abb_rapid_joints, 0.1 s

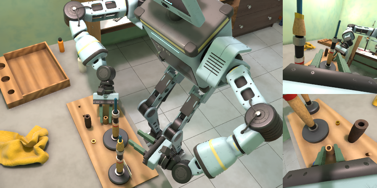R joints 123 27 -119 115 -148 36 -108, 503 11 27, 44 55 -71, 78 -63 0, 26. L joints -37 123 31 97 -141 -60 -138, 523 230 172, 19 -98 0, -98 -19 -1, 44. Torso joints 362. Base. Camera 920 620 1061, -47 -46 -75, -75 66 7
T_ROB_R: MoveAbsJ [123.4,26.6,-119.0,115.1,-148.3,36.4,-107.9], vmax, fine, tool0;
T_ROB_R: g_MoveTo 25.6;
T_ROB_L: MoveAbsJ [-36.6,122.6,30.8,96.6,-141.2,-60.4,-137.8], vmax, fine, tool0;
T_ROB_L: g_MoveTo 43.6;
Set_torso [361.5];
Set_base [0.0,0.0,0.0];

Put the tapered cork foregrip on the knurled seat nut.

T_ROB_R: MoveAbsJ [123.9,26.6,-119.0,115.3,-147.9,36.4,-108.0], vmax, fine, tool0;
T_ROB_R: g_MoveTo 1.0;
Set_base [-0.1,-0.1,0.0];
